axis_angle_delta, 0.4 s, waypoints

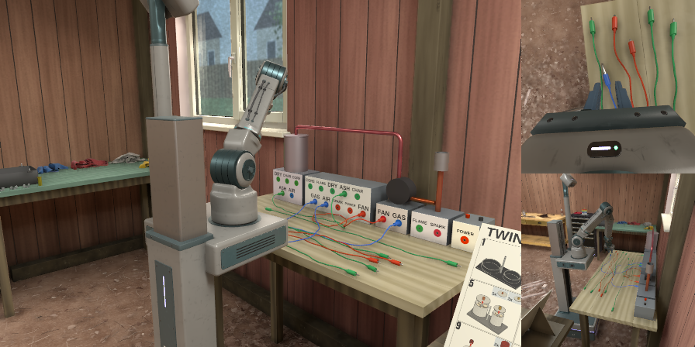R 325 327 63, 8 49 -87, 99 -16 0, 26. Base. Camera -765 -890 522, 71 67 -19, 68 -73 -2

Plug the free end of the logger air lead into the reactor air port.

position: -0.3 0.4 -0.5; rotation: -0.01 0.00 1.00 1.0
base: 0.0 0.0 0.0
